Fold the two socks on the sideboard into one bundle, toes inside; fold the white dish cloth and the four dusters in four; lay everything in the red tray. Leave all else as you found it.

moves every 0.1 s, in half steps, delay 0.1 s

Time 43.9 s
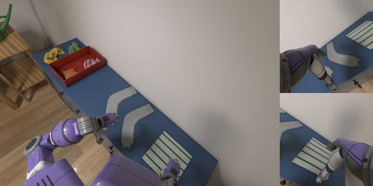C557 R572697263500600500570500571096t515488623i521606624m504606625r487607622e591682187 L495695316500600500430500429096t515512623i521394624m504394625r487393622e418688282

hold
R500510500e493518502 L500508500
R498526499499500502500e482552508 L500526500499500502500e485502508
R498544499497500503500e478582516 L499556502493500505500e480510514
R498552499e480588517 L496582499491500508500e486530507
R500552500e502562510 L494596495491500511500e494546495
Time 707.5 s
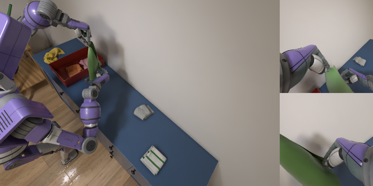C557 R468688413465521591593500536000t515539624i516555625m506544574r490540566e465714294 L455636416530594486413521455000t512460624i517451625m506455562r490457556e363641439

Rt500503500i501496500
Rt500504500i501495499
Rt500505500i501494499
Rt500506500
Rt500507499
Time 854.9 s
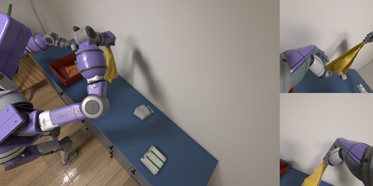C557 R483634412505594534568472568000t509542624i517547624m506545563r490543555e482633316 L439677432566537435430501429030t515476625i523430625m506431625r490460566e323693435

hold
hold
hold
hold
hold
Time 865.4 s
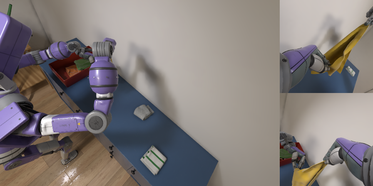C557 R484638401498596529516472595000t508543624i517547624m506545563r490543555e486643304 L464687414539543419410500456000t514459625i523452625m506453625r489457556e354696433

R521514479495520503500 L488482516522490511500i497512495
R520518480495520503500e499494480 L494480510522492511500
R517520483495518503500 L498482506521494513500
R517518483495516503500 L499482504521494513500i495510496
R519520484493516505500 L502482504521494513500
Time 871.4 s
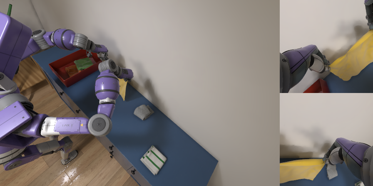C557 R513679391505599516595490529000t508544624i520546624m506545563r490543555e487652302 L472679429507599508421511440000t516460625i524452625m508453625r490457556e380656433

R498514499 L498516499
R498516499 L498516499
R498514496 L498514496
R492512491 L492514491
R486512485 L486512485499500502500
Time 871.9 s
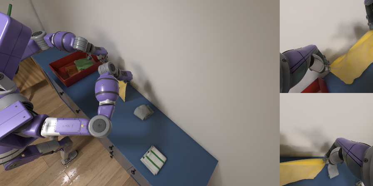C557 R512684390505599516595490529000t508544624i519547624m506545563r490543555e488654300 L471684428508599508421511440000t516460625i524452625m508453625r490457556e378659434

R483512483499500502500 L483510486
R483512483 L482510484
R485512484 L483512483499500502500
R485512484499500502500 L483512483
R485510484 L485512484
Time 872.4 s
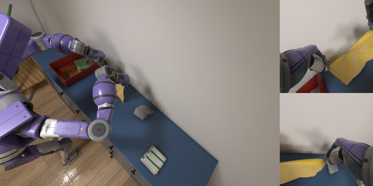C557 R508687386505599515595491529000t508544624i519547624m506545563r490543555e488656297 L467687424507599507421510440000t516460625i524452625m508453625r490457556e377661435

R483512483 L485512484499500502500
R483516483499500502500e497498485 L485514484e490502505
R485518484 L483518486499500502500
R485518484499500502500 L483518486
R485520484497500503500 L483520483497502503500
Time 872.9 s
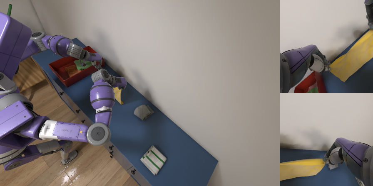C557 R504691382504599515595492529000t508544624i519547624m506545563r490543555e487656292 L463691420506600507421509439000t516460625i524452625m508453625r490457556e374663436

R485520484 L485520484
R485520484 L485520484
R485520484499500502500 L485520484499500502500
R485520484 L485520484
R485520484497500500500 L485520484499500502500
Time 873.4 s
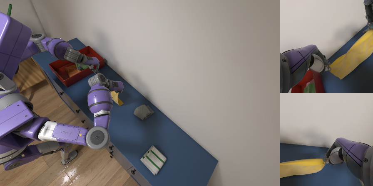C557 R499696377502599513595494530000t508544624i519547624m506545563r490543555e487658289 L458696416505600505420507440000t516460625i524452625m508453625r490457556e373666437

R485520484496500502500 L485520484499500502500
R486520485 L485520487497500503500
R486522485 L485522487
R488522487499500502500 L488524487496500502500
R486524488497500503500 L488524487
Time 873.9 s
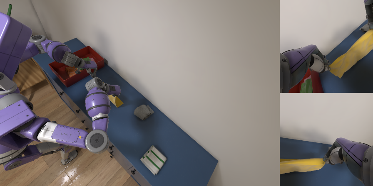C557 R495702373501599511595495530000t508544624i519547624m506545563r490543555e486660285 L454702411503600504420505440000t516460625i524452625m508453625r490457556e371670437

R488524490497500503500 L488522490499500502500
R489522488497500503500 L488522490499500502500e493506502
R488522487 L488522487497500503500
R488522487499500502500 L488522487
R488524487497500503500 L488524487497500503500
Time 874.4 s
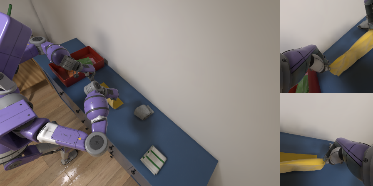C557 R492708370499600510595498530000t508544624i519547624m506545563r490543555e486662283 L451708408502600501420502439000t516459625i524452625m508453625r490457556e370672437

R489522488 L488522490
R492514493 L492514493
R497504497 L497504497
hold
hold
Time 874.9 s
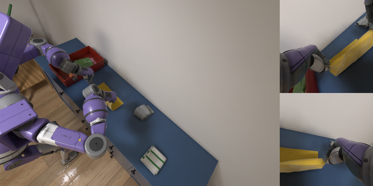C557 R489712367498600509595500530000t508544624i519547624m506545563r490543555e485663282 L448712406500600500420501439000t516459625i524452625m508453625r490457556e369675437

hold
hold
hold
hold
hold
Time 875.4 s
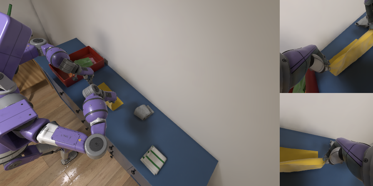C557 R490712367498600508595500530000t508544624i519547624m506545563r490543555e485663282 L448712406500600500420501439000t516459625i524452625m508453625r490457556e369675437

hold
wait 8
R501508498499500502500 L500508500499500502500
R500514497496500502500 L501516498497500503500
R500518497496500502500 L501518498496500505500
R500518497497500503500 L501516498
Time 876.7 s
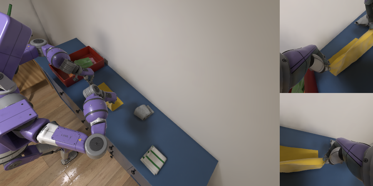C557 R489714367497600507595501530000t508544624i519547624m506545563r490543555e485664282 L448715405499600499421498439000t516459625i524452625m508453625r490457556e369676436

R501518496497500503500e500498500 L501516498496500502500
R503516497496500505500 L503518500495500503500
R506514505495500506500 L506516508493500505500
R509514511492500506500 L511512512493500505500
R512512513492500506500 L514512515492500506500
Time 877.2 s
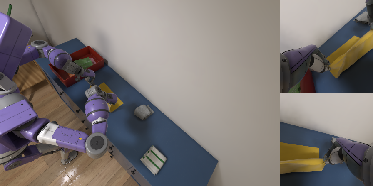C557 R490719367492600502595507530000t508544624i519547624m506545563r490543555e486664284 L450719406495600493421492439000t516459625i524452625m508453625r490457556e369679436

R514512512492500506500 L514512515493500508500
R514512512493500508500 L514512515493500508500
R514512512493500508500 L514512515492500506500
R514512515492500506500 L514512515492500506500e508494497
R514514515492500506500 L515512516492500506500
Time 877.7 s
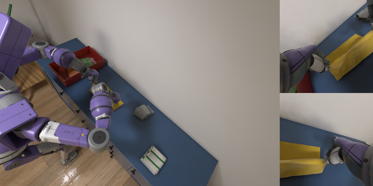C557 R494722370485599495595516529000t508544624i519547624m506545563r490543555e487665290 L453723410488598486422482440000t516459625i524452625m508453625r490457556e372679435

R514514515492500506500 L517512517493500505500
R515514513493500505500 L515516516495500506500
R515512516495500506500 L515514516495500506500
R515514516495500506500 L515512516492500506500
R515514513493500505500 L515512516492500506500
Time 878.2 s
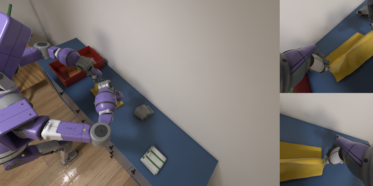C557 R497726374480597489593523528000t508544624i519547624m506545563r490543555e487666296 L457726414483597481423475442000t516459625i524451625m508453625r490457556e374679433

R514512515493500505500 L515514516495500506500
R514514512493500505500 L514514515496500505500
R512516510496500505500 L512516513496500505500
R512516510496500505500 L512516510495500503500
R511516512495500503500 L511516512495500503500
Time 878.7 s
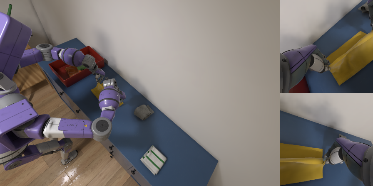C557 R501730377475595484592529526000t508544624i519547624m506545563r490543555e487668302 L461730417477594475424467443000t516459625i524451625m508453625r490457556e378679431

R511516512495500503500 L511516512496500505500
R511516512496500505500 L511516512496500505500
R512516510496500505500 L512516513496500505500
R512516510495500503500 L514516512495500503500
R511518509495500503500 L511518512495500503500
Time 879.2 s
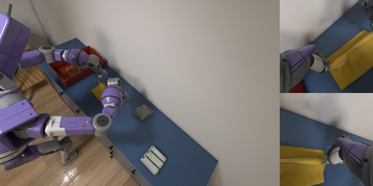C557 R504734380471593479591534524000t508544624i519547624m506545563r490543555e486670310 L464734421473592471426461445000t516459625i524451625m508453625r490457556e383680427

R509518508497500503500e499500520 L509518511497500503500
R509518508499500502500 L509518511499500502500
R511516509499500502500 L512518510499500502500
R511518509 L511518512499500502500
R509518511499500502500 L509518511499500502500
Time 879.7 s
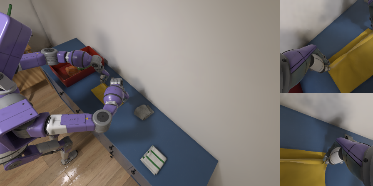C557 R506739383468592477590537524000t508544624i519547624m506545563r490543555e486671315 L467739424471590468427458447000t516459625i524451625m508453625r490457556e387682423

L506510505
R502504501
hold
hold
hold
hold
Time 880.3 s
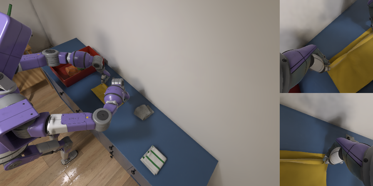C557 R507741383468592476590537524000t508544624i519547624m506545563r490543555e485672316 L468741424471590468427457447000t516459625i524451625m508453625r490457556e389682422

hold
Ri501487494 Li497508497
R502500501t508508497i500494497m500500502r500499502 L500500503t500490496i499503499m499502498r500501502
R502500501501500498500t508494500i498509501m500500505r500499505 L500500503501500498500t499504499i500490502m499490500r500501505
Rt508487500i496521502m500497508r500496507 Lt499513500i501484501m500482501r500503509
Rt509483501i497521502m500499509r500497507 L500502500501500498500t499515500i499488499m500482500
R502500501501500498500t506485500i497517500m500500503r500499506 Lm499487500r500501505
Rt501493500i499504499m500500502 L500500500501500498500t500504500i500494499m499496500
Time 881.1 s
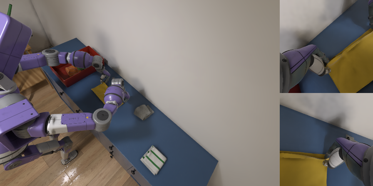C557 R507741384469592477590536524004t514533624i515563626m506543571r490539562e485672316 L468741425472591469427459446015t515469625i524439626m507438626r490460564e388682422

R500500500501500498500m500500502
R500500500501500498500t499501500i500498500 L500500500501500498500i500497500
R502502501501500498500
R502502501501500498500 L502500501501500498500
R500500500501500498500
